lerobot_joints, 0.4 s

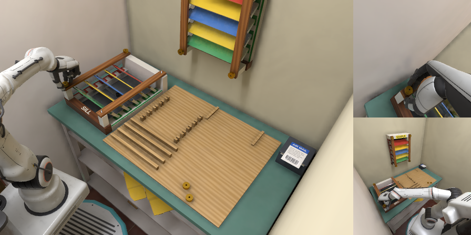R joints -24 -18 126 -16 35 5, 499 210 148, 7 8 -99, 96 26 8, 38, tips 21 37 177, 34 96 178, 9 95 178, -14 57 94, -30 56 85. Torso joints 347. Base. Camera -261 -710 1034, 64 28 -72, 42 -91 2
{"j1.pos": -24.1, "j2.pos": -18.3, "j3.pos": 126.4, "j4.pos": -15.5, "j5.pos": 35.1, "j6.pos": 5.3, "grip.pos": 28, "thumb_x.pos": 21.3, "thumb_y.pos": 37.0, "thumb_z.pos": 176.9, "index_x.pos": 33.6, "index_y.pos": 96.1, "index_z.pos": 178.3, "middle_x.pos": 9.0, "middle_y.pos": 95.5, "middle_z.pos": 178.2, "ring_x.pos": -14.1, "ring_y.pos": 57.0, "ring_z.pos": 93.9, "little_x.pos": -30.5, "little_y.pos": 55.5, "little_z.pos": 84.9, "t1.pos": 347.4, "forward.pos": 0.0, "left.pos": 0.0, "turn_left.pos": 0.0}

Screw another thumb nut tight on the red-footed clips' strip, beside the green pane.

{"j1.pos": -18.2, "j2.pos": -16.5, "j3.pos": 124.7, "j4.pos": 8.8, "j5.pos": 37.6, "j6.pos": -34.2, "grip.pos": 27, "thumb_x.pos": 21.9, "thumb_y.pos": 36.7, "thumb_z.pos": 176.9, "index_x.pos": 33.9, "index_y.pos": 96.2, "index_z.pos": 178.2, "middle_x.pos": 9.0, "middle_y.pos": 95.8, "middle_z.pos": 178.3, "ring_x.pos": -14.1, "ring_y.pos": 57.0, "ring_z.pos": 94.0, "little_x.pos": -30.3, "little_y.pos": 56.1, "little_z.pos": 84.6, "t1.pos": 347.4, "forward.pos": 0.0, "left.pos": 0.0, "turn_left.pos": 0.0}
